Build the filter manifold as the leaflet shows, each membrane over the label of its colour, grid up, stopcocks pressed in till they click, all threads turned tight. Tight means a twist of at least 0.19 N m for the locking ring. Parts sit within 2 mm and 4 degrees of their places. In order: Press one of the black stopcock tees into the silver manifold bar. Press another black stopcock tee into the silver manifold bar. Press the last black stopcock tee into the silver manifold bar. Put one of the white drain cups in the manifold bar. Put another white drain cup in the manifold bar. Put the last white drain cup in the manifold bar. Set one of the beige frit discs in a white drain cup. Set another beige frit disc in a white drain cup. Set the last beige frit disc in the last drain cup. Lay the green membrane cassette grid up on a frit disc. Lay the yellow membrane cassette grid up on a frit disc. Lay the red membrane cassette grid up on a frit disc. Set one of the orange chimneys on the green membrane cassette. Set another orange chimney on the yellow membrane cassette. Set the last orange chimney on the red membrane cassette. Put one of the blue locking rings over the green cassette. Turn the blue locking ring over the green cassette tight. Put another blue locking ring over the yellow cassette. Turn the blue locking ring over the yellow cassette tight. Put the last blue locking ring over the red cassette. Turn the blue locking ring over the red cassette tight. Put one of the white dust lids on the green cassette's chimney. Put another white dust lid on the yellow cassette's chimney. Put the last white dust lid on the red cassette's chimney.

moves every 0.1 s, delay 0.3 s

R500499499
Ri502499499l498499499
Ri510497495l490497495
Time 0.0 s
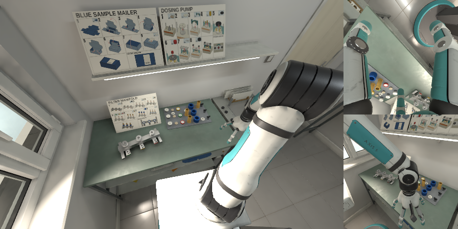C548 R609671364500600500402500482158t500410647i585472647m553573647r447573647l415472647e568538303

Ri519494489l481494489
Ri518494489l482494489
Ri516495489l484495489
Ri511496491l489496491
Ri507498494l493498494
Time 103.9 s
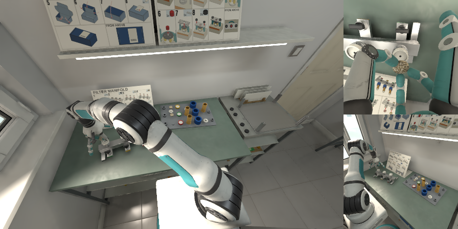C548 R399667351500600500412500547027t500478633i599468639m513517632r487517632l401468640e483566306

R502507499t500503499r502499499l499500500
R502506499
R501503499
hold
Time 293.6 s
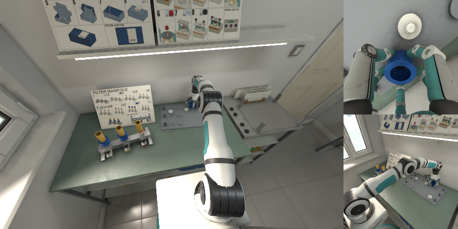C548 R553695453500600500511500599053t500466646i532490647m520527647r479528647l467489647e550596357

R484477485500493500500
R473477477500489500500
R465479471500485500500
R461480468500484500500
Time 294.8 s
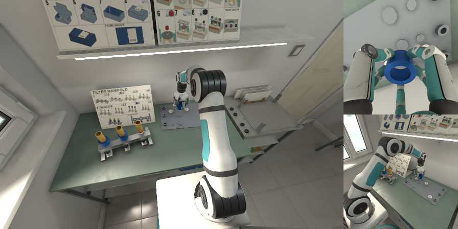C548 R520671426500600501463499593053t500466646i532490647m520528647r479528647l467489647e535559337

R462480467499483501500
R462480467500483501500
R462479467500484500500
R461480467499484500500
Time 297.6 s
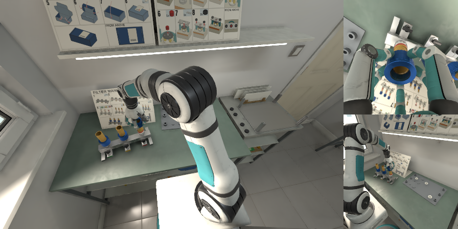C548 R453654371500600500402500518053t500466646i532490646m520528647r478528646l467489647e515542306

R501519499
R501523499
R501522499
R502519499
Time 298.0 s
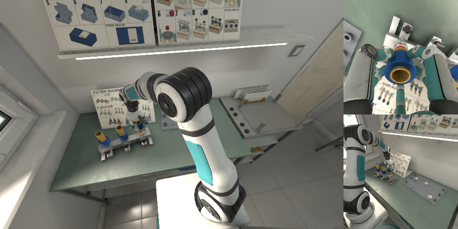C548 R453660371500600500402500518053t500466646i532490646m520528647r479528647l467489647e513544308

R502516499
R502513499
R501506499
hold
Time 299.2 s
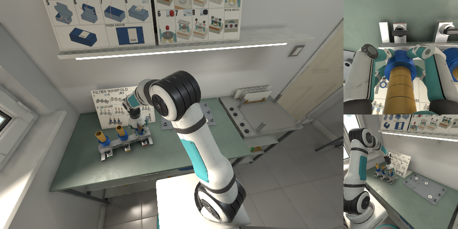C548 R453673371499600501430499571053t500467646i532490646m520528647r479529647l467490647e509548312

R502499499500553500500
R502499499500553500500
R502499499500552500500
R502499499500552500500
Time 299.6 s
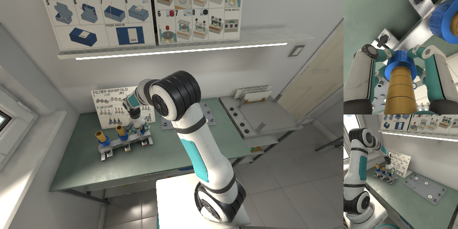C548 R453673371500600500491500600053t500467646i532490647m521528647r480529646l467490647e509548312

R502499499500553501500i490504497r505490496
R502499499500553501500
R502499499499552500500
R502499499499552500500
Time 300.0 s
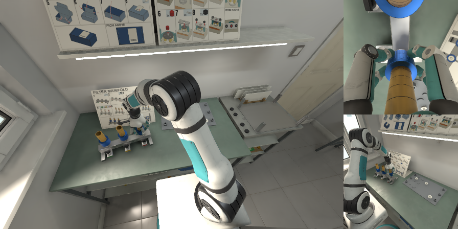C548 R453673371500600500571500570053t500467647i532490647m521528647r480529646l467490647e509548312

R502498498500553500500
R502498498500553500500
R502499498500549500500
R502498498500531500500
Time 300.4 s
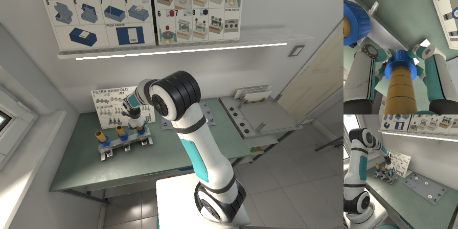C548 R453673371500600500600500500053t500466647i532490647m521528647r480528646l467490647e509548312

hold
hold
hold
R502499498499500500500t500504498i495502498m495496498r503496498l505502498
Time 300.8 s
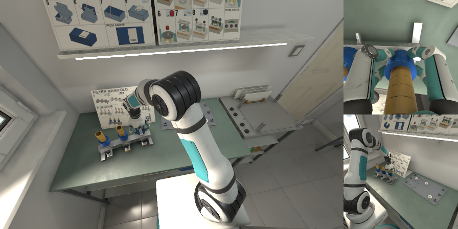C548 R453673371500600501584501446053t500466647i532490647m521528647r480528646l467489647e509548312

Rt500501500i499500500m500499500r501500500l501500500
Rt500499500i501500500m500501500r500501500l499500500
Rm500501500r499501500
Rt500499500i501500500m500501500l499500500
R501499499m501501500r499501500l499500500
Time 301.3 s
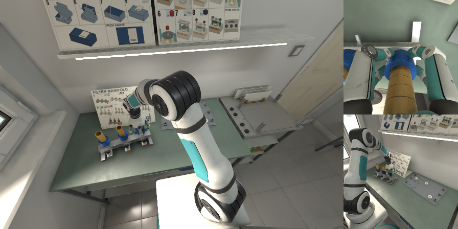C548 R453673371500600500584500445055t500465647i533489647m522528647r479529646l466489647e509548312

Rt500496500i505499500m503504500r497504500l496499500
Rt500494499i506499499r497504500l495499499
Rt500496499i504499499
Rr499501500
R501498499t500501500l499500500
R501495499i499500500m500501499
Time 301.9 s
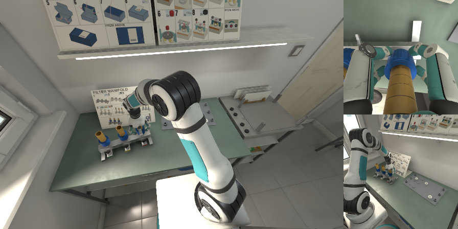C548 R453673371500600500584500445065t500459647i539488647m524532647r476533646l462488647e509549312

R501495499500488500500
R501496500501467500500
R501498500501453500500
R501499499500448500500
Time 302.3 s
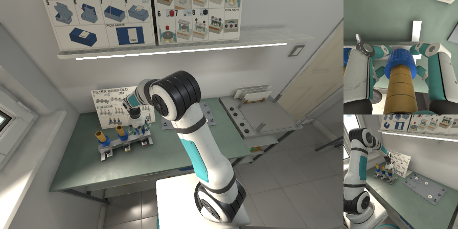C548 R453673371500600500584500446066t500459646i540487647m525533647r476533646l461488646e509548312

R501499499500447500500
R501499499500447501500
R501499499500447500500
R502499500500448500500
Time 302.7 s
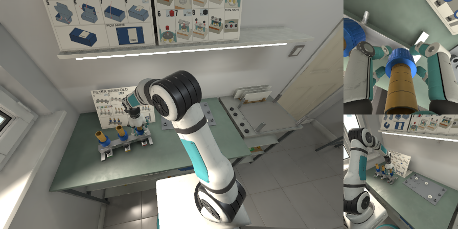C548 R453672371500600500599500514066t500459646i539487647m525533646r476533646l461488646e509548312

R501499499500448500500
R501499499500447500500
R501498499500447500500
R501498500500448500500
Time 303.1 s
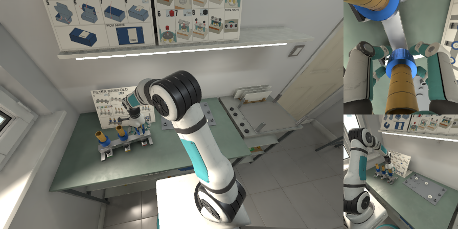C548 R453672371500600500568500574066t500459647i539487647m525533646r476533646l461488646e509548312

R501499500500448500500
R501499499500447500500
R502499499500447500500
R502499499501447500500
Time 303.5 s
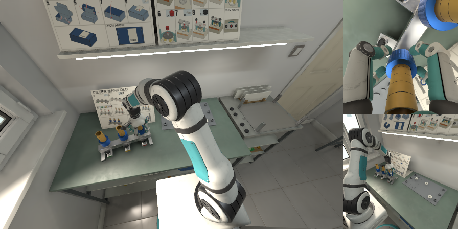C548 R453672371500600500496500600066t500459647i539487647m525533646r476533646l461488646e509548312

R501499499501447500500
R500499499500448500500
R501499499500448500500
R502499499500447500500
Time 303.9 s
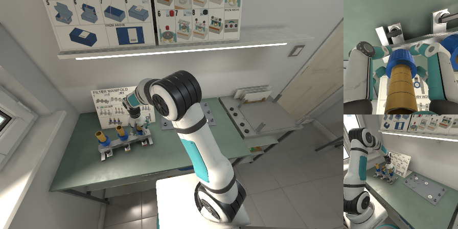C548 R453672371500600500426500567066t500459647i539487647m525533646r476533646l461488646e509548312

R501498499500447500500
R501499500500448500500
R501499500500448500500
R501499499500447500500
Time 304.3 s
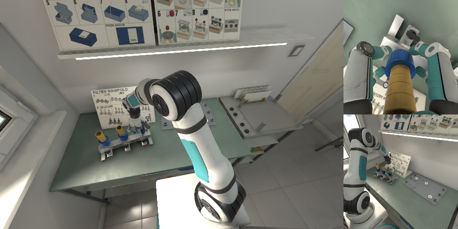C548 R453672371500600500400500495066t500459647i539487647m525533646r476533646l461488646e509548312

R501499499501447500500
R501499499501447500500
R501498499500448500500
R501498499500448500500
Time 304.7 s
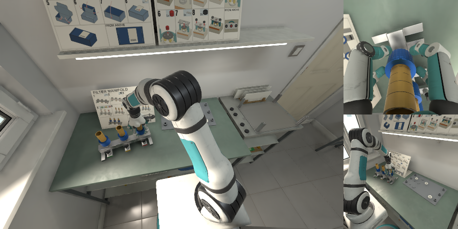C548 R453672371500600500433500426066t500459646i539487647m525533646r476533646l461488646e509548312

R502499499500447500500
R502499499500452500500
R501499499500471501500
hold
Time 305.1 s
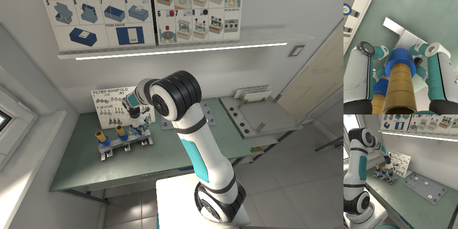C548 R453672371500600500505500400066t500459647i539487647m525533646r476533646l461488646e509548312

hold
Rt500502500i498501500m499499500r501499500l501500500
Rt500505500i495502500m497497500r503497500l504501500
hold
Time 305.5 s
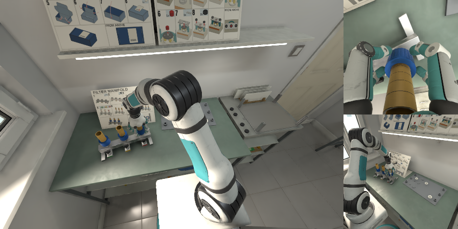C548 R453672371499600500549500413066t500459647i539487647m525533646r476533646l461488646e509548312

Rt500505500i495501500m497497500r503496500l504501500
Rt500499500i498500500m498497500r502496500l504501500
Rt500499500i500499500m498497500r502496500l504501500
Rm498497500r502496500l504501500
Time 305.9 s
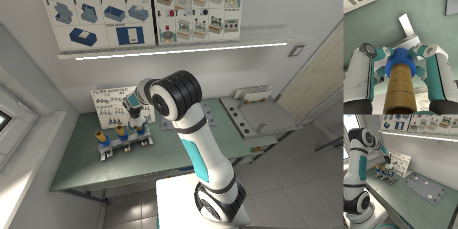C548 R453672371499600500549500413058t500464647i535489647m522530646r479530646l464489646e509548312

Rm498497500r500501500l499500500
Rt500502499i497501499m499499499r501499499l502501499
Rt500505499i492503498m497495498r504495498l506502498
R501499500500505500500t500508498i489504497m495493497r506492497l510503497
R501499500500524500500t500507498
R501499499500543500500i491503497m494493497r505492497
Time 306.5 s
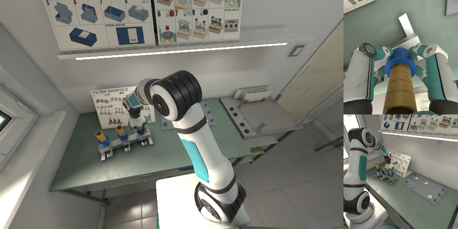C548 R453672371499600500548500413055t500463647i535488647m520528647r480528646l466489647e509548312

R502499499500551500500
R502499499500552500500
R502499499500553500500m495493497
R502499499500553500500
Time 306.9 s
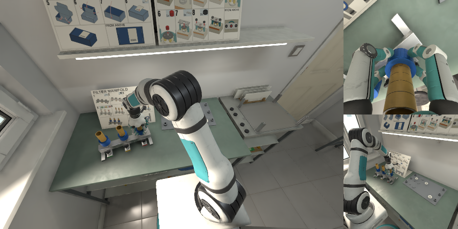C548 R453672371500600500517500401053t500464646i534489647m520527646r481527646l467490646e509548312

R502498499499553500500
R502498499499553500500
R502499499500553500500
R502498499500553500500
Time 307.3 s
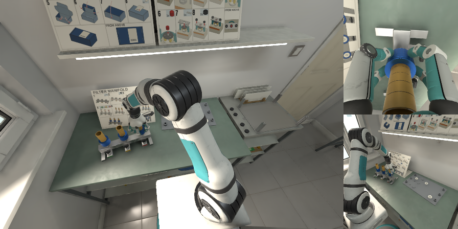C548 R453672371500600501442500418052t500464646i533489647m519527646r480527646l467490646e509548312

R502498499499553500500
R502498498499552500500
R502498498500552500500
R502498498500553500500
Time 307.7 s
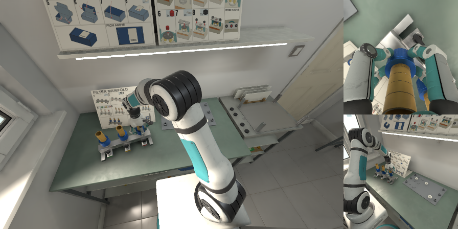C548 R453672371500600500400500493053t500465646i533489647m519528646r480527646l467490646e509548312

R502498498500553500500
R502498498499553500500
R502498498499553501500
R502498498500553501500
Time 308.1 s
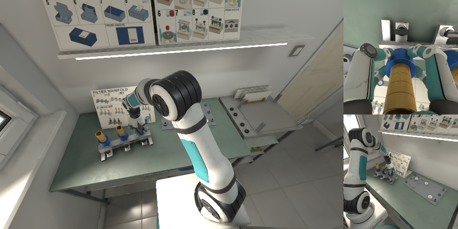C548 R453672371500600501419500558053t500465646i533490647m519528646r480527646l467490646e509548311

R502498498500553500500
R501498498499553500500
R501498498499553501500
R501498498500553501500
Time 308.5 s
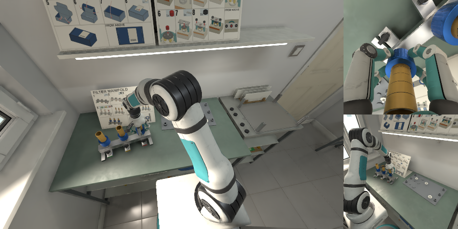C548 R453672371500600501494499600053t500465646i534490647m520528646r481528646l468490646e509548312

R501498498500552500500
R501498498500552500500
R501498498500553500500
R501498498500553501500
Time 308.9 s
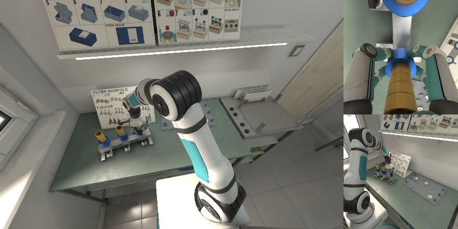C548 R453673371500600500567500575053t500465646i534490647m520528646r481527646l468490646e509548312

R501498499500553501500
R501497499500553500500
R501497499500552500500
R501498499500537500500
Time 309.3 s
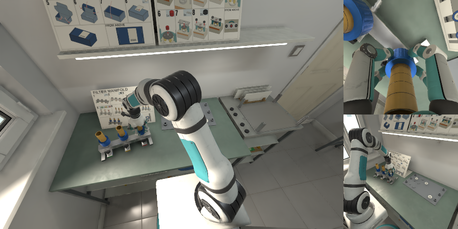C548 R453673371500600500599500516053t500465646i534489647m520528646r481527646l468490646e509548312

R501497499500516501500
hold
hold
hold
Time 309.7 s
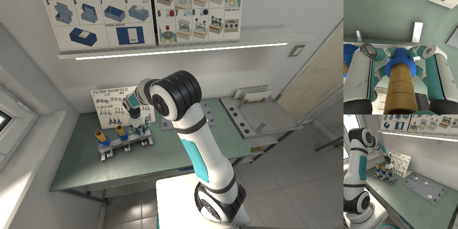C548 R453673371500600500586500448052t500464646i534489647m520527646r481527646l468490646e509548312

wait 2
R502496499
hold
Rm494494498r506493497l508503497
hold
Rt500505498m495495498r505494497
Rt500502499i496501499m498498499r502497499l504501499
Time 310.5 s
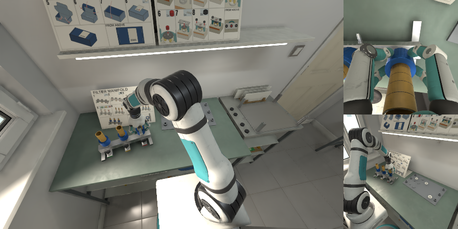C548 R453672371499600500584500446053t500464647i534489647m520527647r481527646l467489647e510548312

Rt500499500i501500500m500500499r499500500l500499500
hold
Rm501501500r500501500l499500500
Rt500499500i501500500m501501500r500501500
Rt500498500i502499500m502502500r499502500l498500500
Rt500496500i504498500m503503500r498503500l496499500
Rt500497500m502503500r498503500
